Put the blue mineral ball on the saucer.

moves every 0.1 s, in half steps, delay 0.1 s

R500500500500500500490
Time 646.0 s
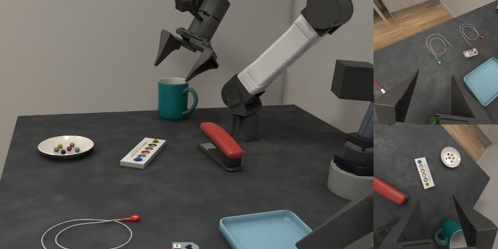C519 R492549491452584474414462534075 L518554324437574522540507591075

R498502494508494500500
R495506486520486503490
R487514471536472506500
R480520457550462510490
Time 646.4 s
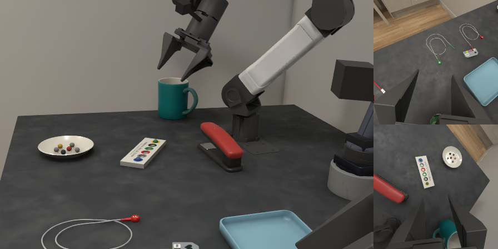C519 R491549489453585478413458526055 L518554324437574522540507591075

R474526447560454511500
R472530443564452513490
R474530441565452515500
R477536439565450515491
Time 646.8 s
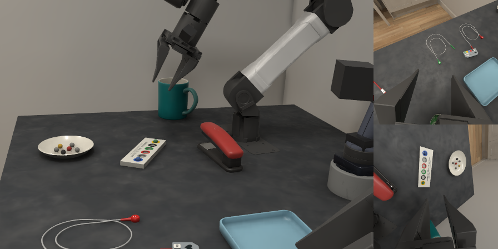C519 R486554479450586497415450483035 L518554324437574522540507591075

R477538437566448513500
R477542437566448513496
R477544435568448511500
R477540433566448513500
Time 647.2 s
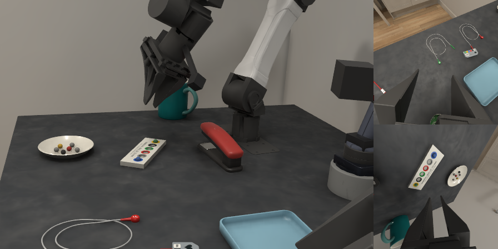C519 R481561468441579515432460439022 L518554324437574522540507591075

R477540435566448513500
R481544439566448513500
R484544451556456510500
R490538464538470508500
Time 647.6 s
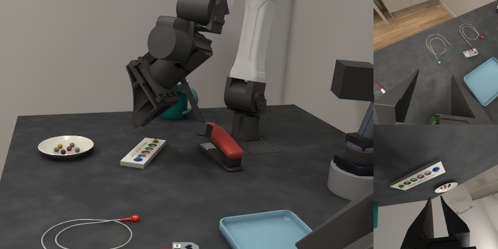C519 R477569456428565524459489410022 L518554324437574522540507591075

R493526478520482505500
R497516488510492502500
R498510496
R500508500
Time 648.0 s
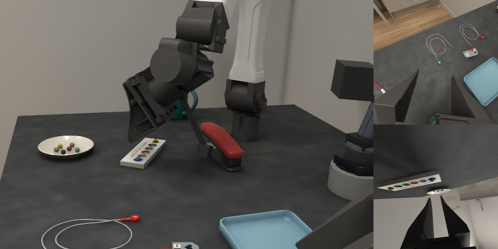C519 R476574452424560525469499405022 L518554324437574522540507591075

hold
hold
R506508500
R512516501500500498500
R512530501498502496500
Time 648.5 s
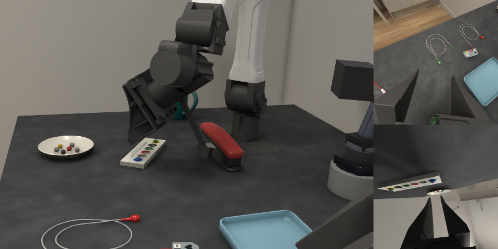C519 R476574452424560525469500405022 L518554324437574522540507591075

R508540500496504496500
R506540500496502496500
R504532498
R502520498498500498500
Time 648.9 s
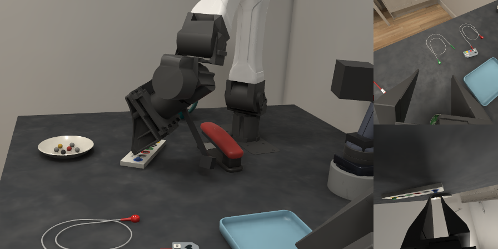C519 R478581452426563525467499406022 L518554324437574522540507591075

hold
R502508502
hold
hold
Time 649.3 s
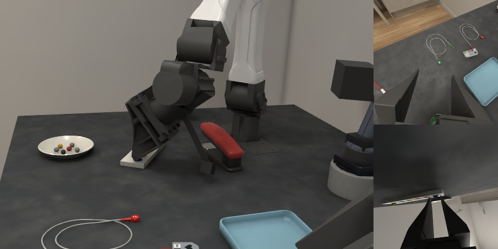C519 R478583452426563524467498406022 L518554324437574522540507591075

hold
R502506502500502498486
hold
hold
R502504504502500498500
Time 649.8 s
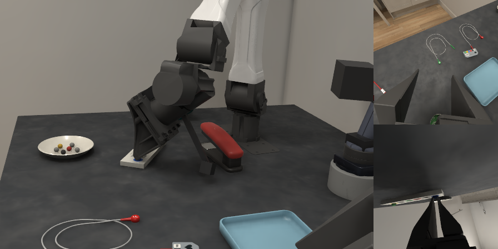C519 R478583452426563524467497406009 L518554324437574522540507591075

R502504504502500498497
hold
R502506502
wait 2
R502494504
R498480504
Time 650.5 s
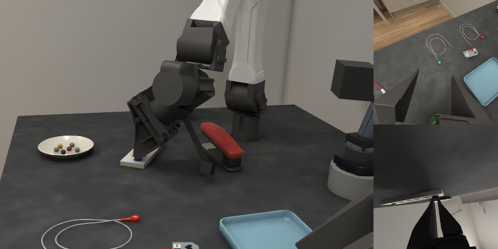C519 R478583451426563524467497406008 L518554324437574522540507591075

R480456505502504500500
R454436506500510502500
R422434509500516504500
R397444514500520506500
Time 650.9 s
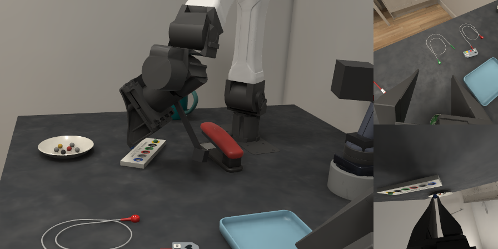C519 R473575453427563528463499407008 L518554324437574522540507591075

R383468519502524504500
R381490521504524504500
R401510520504518502500
R427522517502512502500
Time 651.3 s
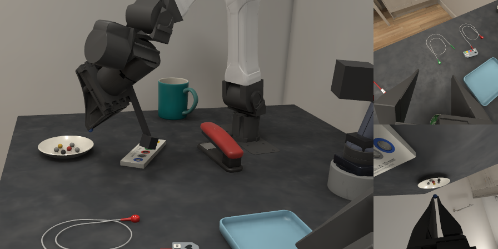C519 R452569456430560539451498413008 L518554324437574522540507591075

R457520512
R478514505
R490508500
hold
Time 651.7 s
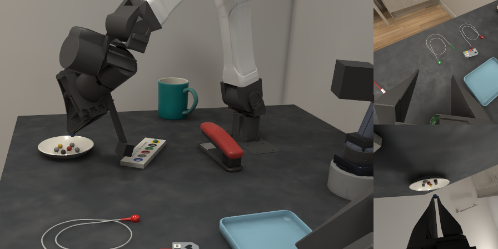C519 R445573458431559542447498415008 L518554324437574522540507591075

hold
hold
R494506504
R492514506498502498500
R492526508
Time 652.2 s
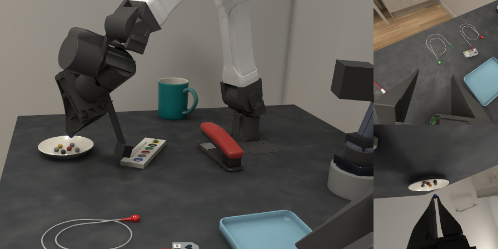C519 R444573458431559542447498415008 L518554324437574522540507591075

R496538506500502496500
R498542504498502496500
R500542502498502494500
R500536504498502496500
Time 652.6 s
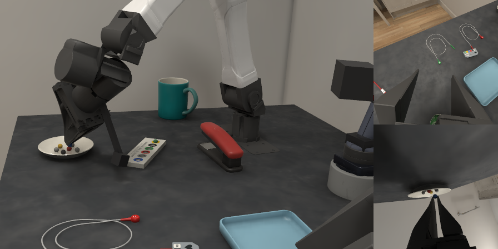C519 R443579459433561542446498416008 L518554324437574522540507591075

R500528502
R502520502
hold
hold
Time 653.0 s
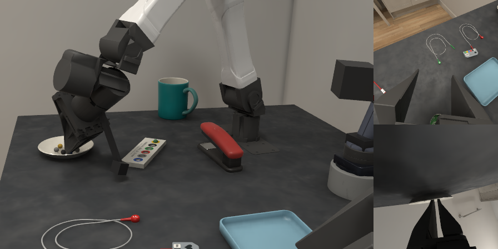C519 R443583459433562542446498416008 L518554324437574522540507591075

R502508504
hold
hold
R500500500500500500500
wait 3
R500502502500500500504
hold
R502500500
R504496502500500498500
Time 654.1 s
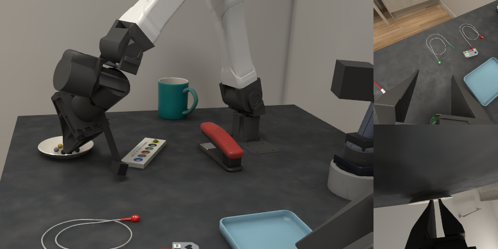C519 R442583459433561542446498416012 L518554324437574522540507591075

R504484506
R506464498
R508442492498500500533
R519426485
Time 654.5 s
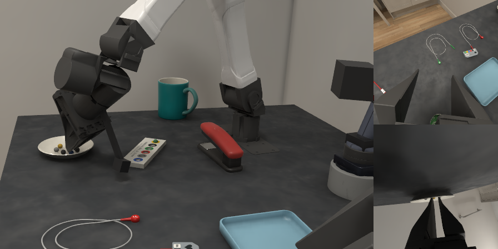C519 R444581459434562542446499416012 L518554324437574522540507591075

R531420475
R543422470
R543432472
R533454479
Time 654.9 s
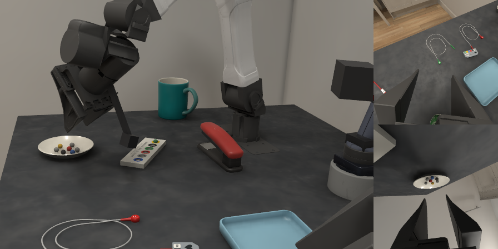C519 R449568455434563542446499416045 L518554324437574522540507591075

R519472487
hold
hold
R498490498
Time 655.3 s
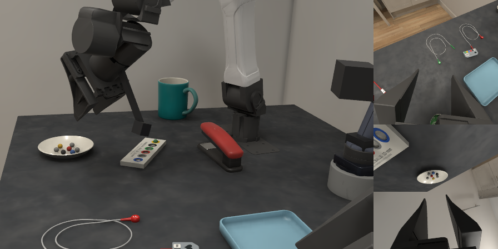C519 R454563453435563542446499416045 L518554324437574522540507591075

hold
hold
hold
hold
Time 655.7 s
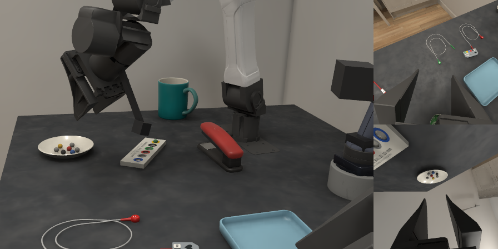C519 R453562453435563542446499416045 L518554324437574522540507591075

hold
hold
hold
hold
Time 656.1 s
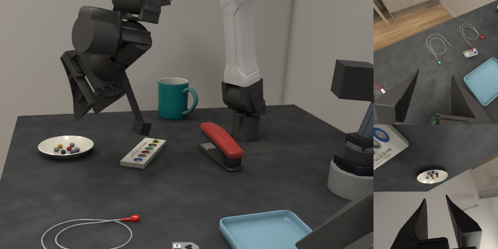C519 R453562453435563542446499416045 L518554324437574522540507591075

done
